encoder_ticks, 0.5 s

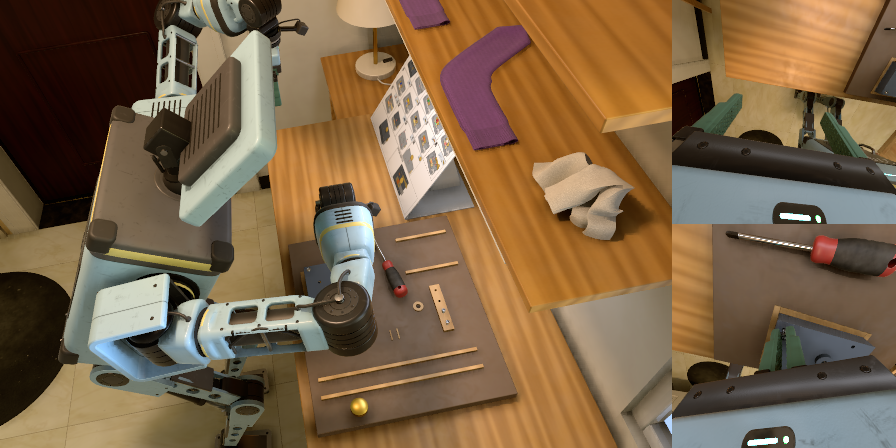R joints 130 15 -100 108 -84 80 -121, 420 -4 81, 0 0 -100, 54 -84 0, 8. L joints 28 111 40 122 129 -107 46, 317 364 324, 0 0 -100, 0 -100 0, 110. Torso joints 360. Base. Camera 383 -764 1152, 2 63 -78, 99 -13 -7
3525,2215,909,3272,1097,2957,666,8,2369,3305,2501,3441,3515,831,2575,110,360,0,0,2048

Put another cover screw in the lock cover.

3517,2214,904,3271,1088,2952,668,5,2369,3305,2501,3441,3515,831,2575,110,360,0,0,2048
